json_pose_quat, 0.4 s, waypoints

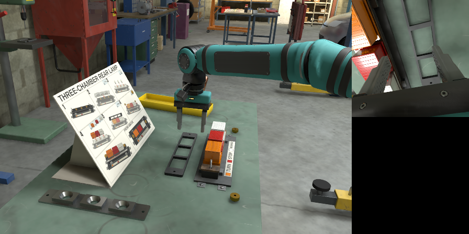R 371 -529 114, 0 0 -100, 92 -40 0, 66. Camera 604 386 546, -18 -90 -39, -98 18 3
{"arm": {"position": [0.371, -0.529, 0.114], "rotation": [0.001, 0.836, 0.549, 0.001], "gripper": 0.066}}

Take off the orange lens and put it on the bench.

{"arm": {"position": [0.323, -0.448, 0.127], "rotation": [0.000, 0.836, 0.549, 0.001]}}
